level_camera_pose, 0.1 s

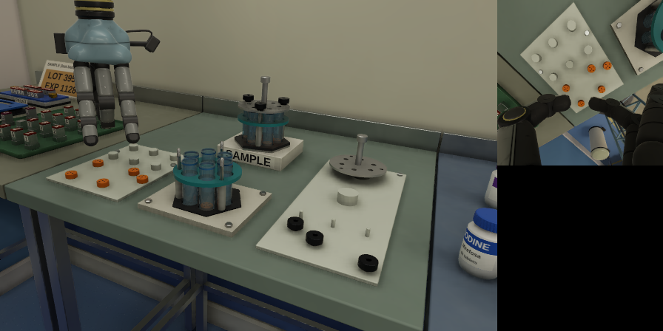R -249 193 659, 0 100 0, 41 0 -91, 28, tips 0 -27 158, 30 122 160, 0 24 160, -30 124 157. Camera 295, 2 37 93, 100 -4 0
R438548415500600500541500409028t500500500i500500500m500500500r500500500

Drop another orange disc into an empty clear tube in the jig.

R432555419500600500541500409028i500503497
